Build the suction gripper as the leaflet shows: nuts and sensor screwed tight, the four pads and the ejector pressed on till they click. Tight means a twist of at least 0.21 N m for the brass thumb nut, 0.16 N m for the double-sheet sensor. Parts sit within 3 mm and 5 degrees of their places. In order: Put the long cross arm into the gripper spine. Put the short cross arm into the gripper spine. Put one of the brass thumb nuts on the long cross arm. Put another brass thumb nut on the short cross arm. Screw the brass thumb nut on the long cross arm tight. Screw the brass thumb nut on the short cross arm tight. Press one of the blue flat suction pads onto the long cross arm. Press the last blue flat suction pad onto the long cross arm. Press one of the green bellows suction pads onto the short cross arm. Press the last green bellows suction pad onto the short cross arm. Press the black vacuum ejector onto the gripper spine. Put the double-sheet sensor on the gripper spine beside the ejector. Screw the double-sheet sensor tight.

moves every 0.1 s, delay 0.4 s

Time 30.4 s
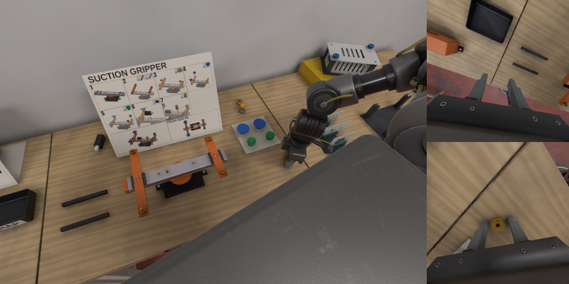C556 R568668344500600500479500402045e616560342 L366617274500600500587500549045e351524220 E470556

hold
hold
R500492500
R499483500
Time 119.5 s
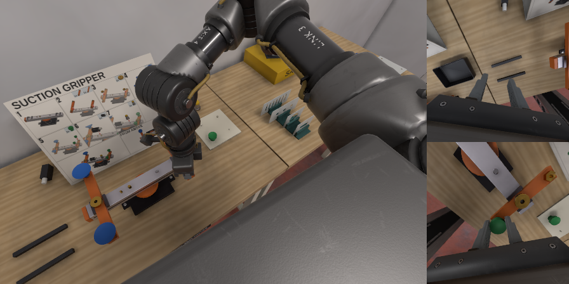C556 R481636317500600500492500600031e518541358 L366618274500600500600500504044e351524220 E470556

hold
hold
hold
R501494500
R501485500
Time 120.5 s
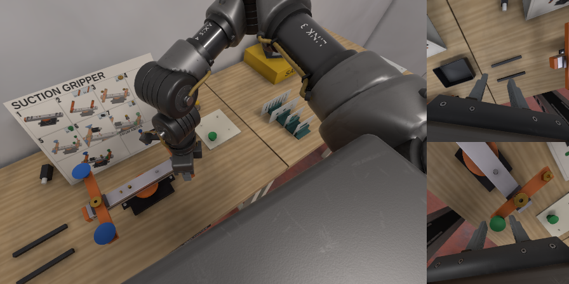C556 R482634317500600500492500600048e518538358 L366618274500600500600500504044e351524220 E470556

R519522553
R521530554e536519508
R519533553501499500500
R517532549
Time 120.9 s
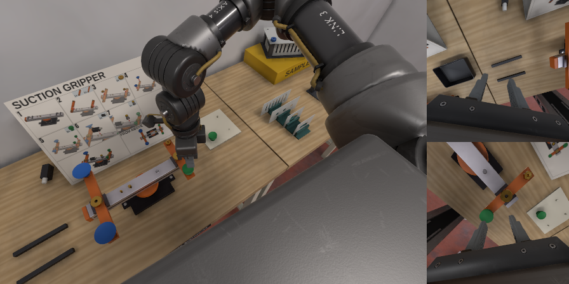C556 R485627327500600500492500600048e528534361 L366618274500600500600500504044e352524221 E470556

R516530545
R512523534
R508515522
R504507511
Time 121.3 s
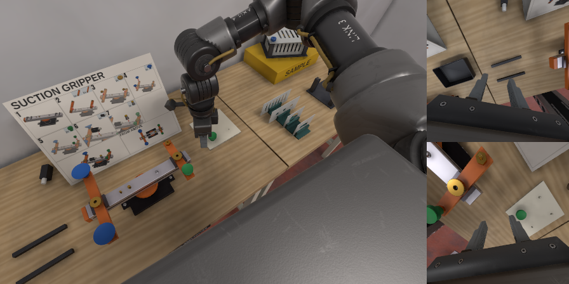C556 R493639349500600499490501600048e544542365 L366618274500600500600500504044e351524220 E470556

R501503504
R500501502
hold
hold
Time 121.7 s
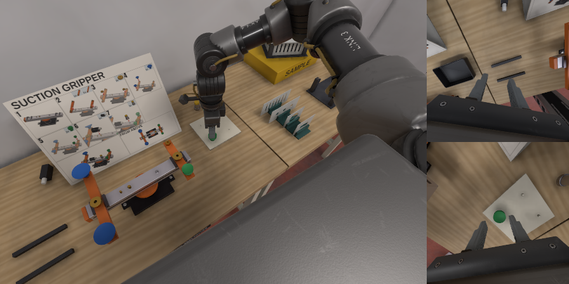C556 R498648363500600499490501599048e550548365 L366618274500600500600500504044e351524220 E470556

hold
hold
hold
hold
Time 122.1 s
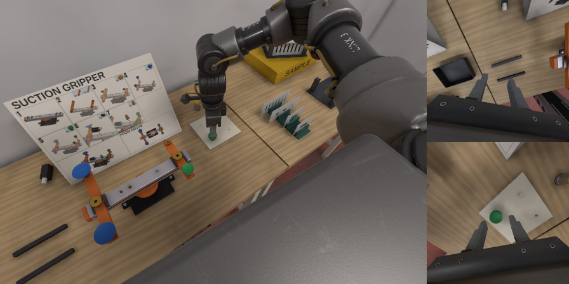C556 R499650366500600500490500599048e551549366 L366618274500600500600500504044e352524220 E470556

R500501500
R500505498
R500510496
R501517496
R501521497e494513500
R500519499e496510499
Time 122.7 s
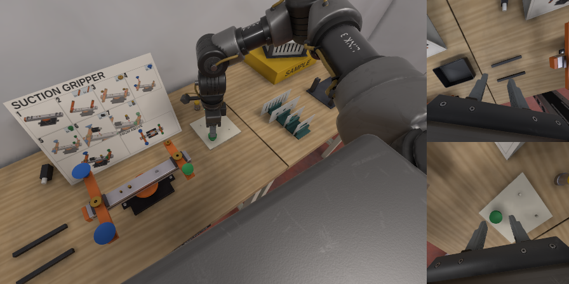C556 R499650366500600500490500600048e551549366 L366618274500600500600500504044e351524220 E470556

R500514500e497508499
R500507500
hold
hold
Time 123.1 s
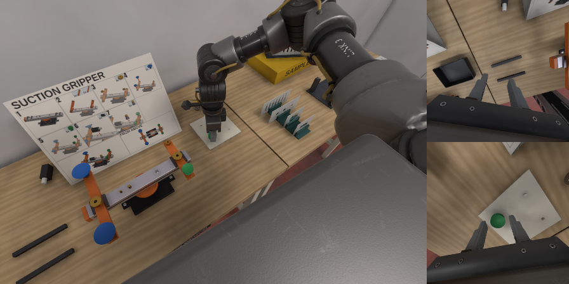C556 R499655365500600500490500600048e550553366 L366618274500600500600500504044e351524220 E470556

R500499500500499500479
hold
hold
hold
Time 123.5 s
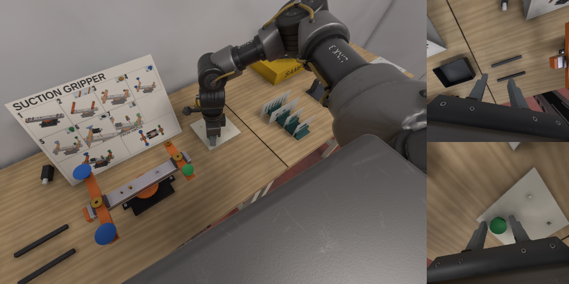C556 R499662364500600499490501599048e549557365 L366620274500600500600500504044e351525220 E470556

hold
R501500500500501500494
hold
hold
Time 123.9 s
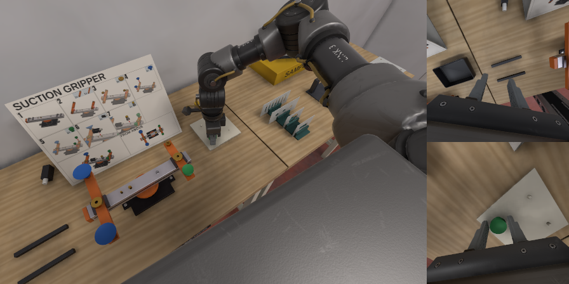C556 R499662364500600499489501599041e549557365 L366620274500600500600500504044e351525220 E470556

R500500500500500500490
hold
hold
R500500500500499500504
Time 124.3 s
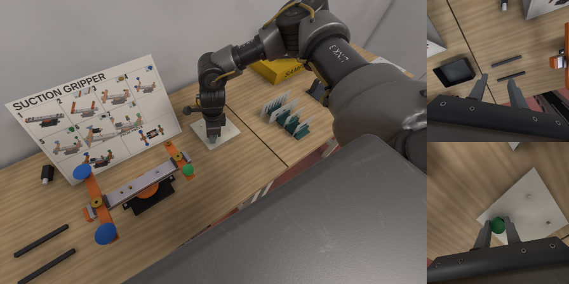C556 R499662364500600499490501599028e549557365 L366620274500600500600500504044e351525220 E470556

hold
hold
R500492500500500500497
R499483499
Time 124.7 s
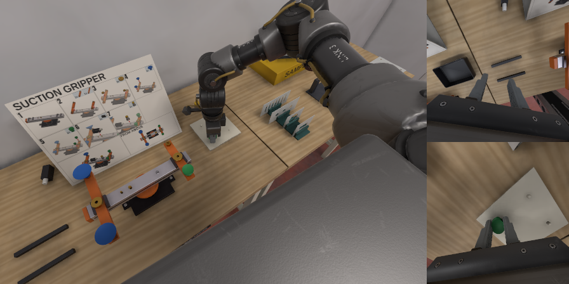C556 R499662364500600500490500599024e549557365 L366620274500600500600500504044e351525220 E470556

R494472496
R487464492
R472462484500501500500
R460464477e465476496
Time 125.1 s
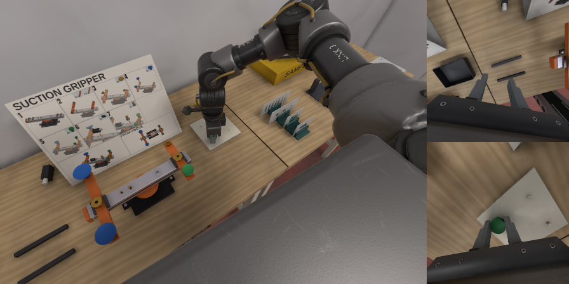C556 R499661364500600499489501599029e549556365 L366620274500600500600500504044e351525220 E470556

R453465474500501499500
R452465473500501499500
R455470474500501500500e457480487
R459475476500501500500e458476484
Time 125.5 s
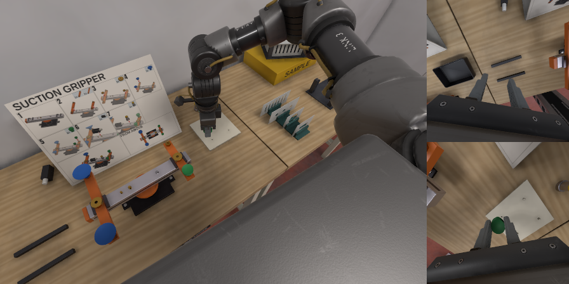C556 R492646361500600500490500599026e545548365 L366619274500600500600500504044e351525220 E470556

R472484484500501500500e471480487
R484491491e484490492
R492497496e494497497
R496498498
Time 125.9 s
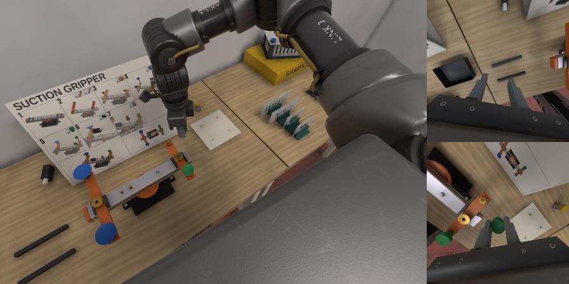C556 R473632349500600500491500600026e527538361 L366620274500600500600500504044e352525221 E470556

hold
hold
hold
hold
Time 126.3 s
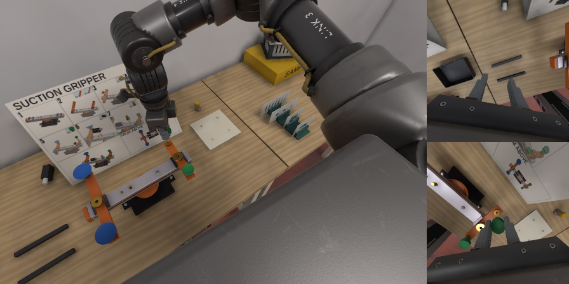C556 R464627345501600500492500600026e518532357 L366619274500600500600500504044e352525221 E470556

R500500500
hold
hold
R500505500
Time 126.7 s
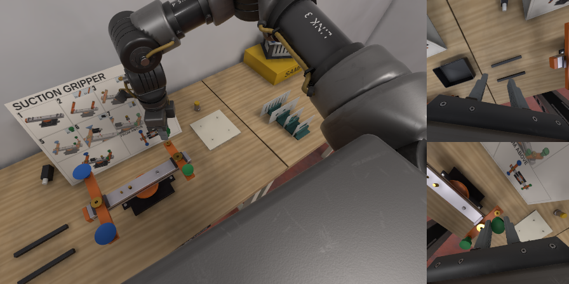C556 R463627344500600500492500600026e517532357 L366619274500600500600500504044e351525220 E470556

R499511499
R499514499
R499514500
R500512500
R500509500500500501508
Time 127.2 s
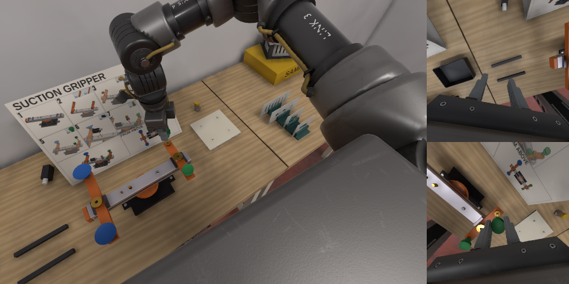C556 R463628344501600500492500600026e517533357 L366619274500600500600500504044e351525221 E470556

R500507500500500501508
R501506500500500500508
R500504500500500500508
R500502500500500500508
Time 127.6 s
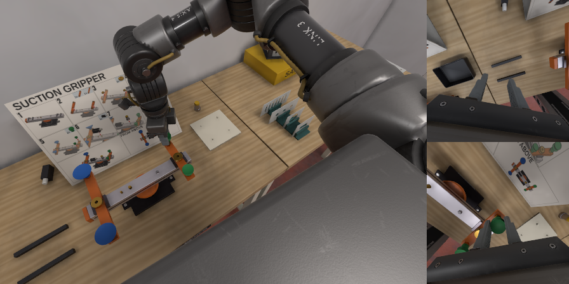C556 R463634344500600500492500600029e516537357 L366619274500600500600500504044e351525220 E470556

R500500500500500500508
hold
R500499500500500500508
hold
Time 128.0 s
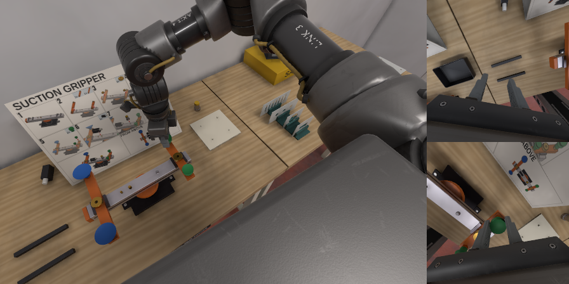C556 R463636344500600500492500600031e516539357 L366619274500600500600500504044e351525220 E470556

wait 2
R500504500500500500490
R500507500
R500509500
R501511500
R501509500
R501505500
